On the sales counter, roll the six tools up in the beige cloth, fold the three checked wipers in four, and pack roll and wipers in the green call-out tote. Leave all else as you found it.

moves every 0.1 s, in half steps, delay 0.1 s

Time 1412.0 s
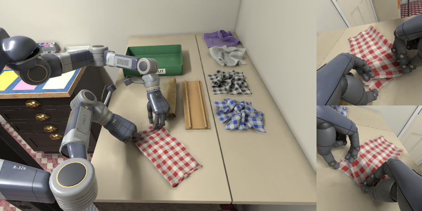C544 R465657370520595523584495446000t514546624i524546624m509557624r490543556l478542551e445607297 L485656382480596482446504584024t515473624i524435625m506433625r490459566l478461559e421617460

L500496498
L500496496
L500494496
L502494496502500500500
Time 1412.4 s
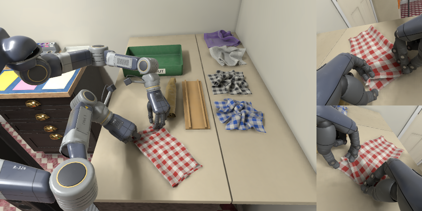C544 R465657370520595523584495446000t514546624i524546624m509557624r490543556l478542551e445607297 L485656382480596482446504584025t515473624i524434625m506433625r490459566l478461559e421617460

L500494496
L500494498
hold
L500496498
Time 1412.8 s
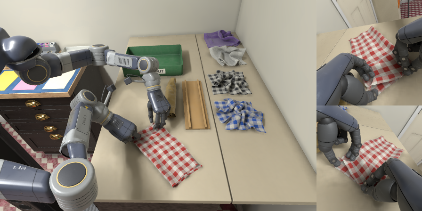C544 R465657370520595523584495446000t514546624i524546624m509557624r490543556l478542551e445607297 L485655382480597483446504584025t515473624i524434625m506433625r490459566l478461559e422616459

hold
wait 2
L498500498
L498502498
L500504498500500498500
